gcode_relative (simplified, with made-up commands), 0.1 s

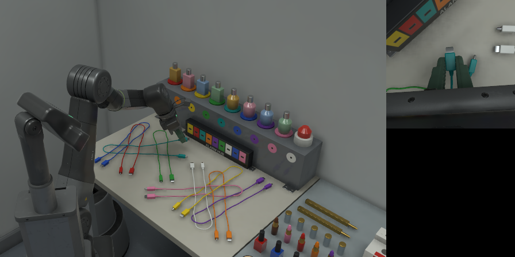R 448 -431 65, 0 -43 -90, -100 0 0, 15. Base. Camera -969 -167 1068, 81 -18 -55, -20 -98 2

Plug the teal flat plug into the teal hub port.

G91 G1 X-1.5 Y-6.2 Z0.0 A0.2 B-0.2 C6.9 S0.0
